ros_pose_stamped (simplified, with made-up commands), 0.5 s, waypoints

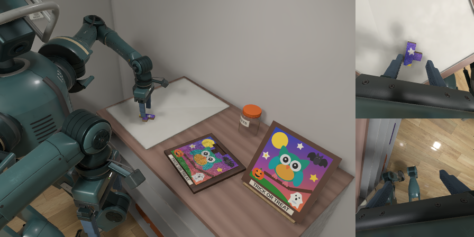R 354 -219 251, 0 0 -100, 0 -100 0, 110. L 244 388 54, 0 -1 -100, -6 -100 1, 55. Base. Camera 566 -532 756, -15 78 -61, 98 20 1
right_pose: {position: {x: 0.3537, y: -0.2192, z: 0.2506}, orientation: {x: -1.000, y: 0.000, z: 0.000, w: 0.001}}
right_gripper: {position: 0.1100}
left_pose: {position: {x: 0.2437, y: 0.3884, z: 0.0539}, orientation: {x: 1.000, y: -0.031, z: 0.000, w: 0.003}}
left_gripper: {position: 0.0547}
base: {forward: 0.0000, left: 0.0000, turn_left: 0.000}

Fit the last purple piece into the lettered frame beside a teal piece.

right_pose: {position: {x: 0.3539, y: -0.2192, z: 0.2506}, orientation: {x: -1.000, y: 0.000, z: 0.000, w: 0.001}}
left_pose: {position: {x: 0.2427, y: 0.3920, z: 0.0235}, orientation: {x: 1.000, y: -0.029, z: 0.002, w: 0.001}}
base: {forward: 0.0001, left: 0.0000, turn_left: 0.000}
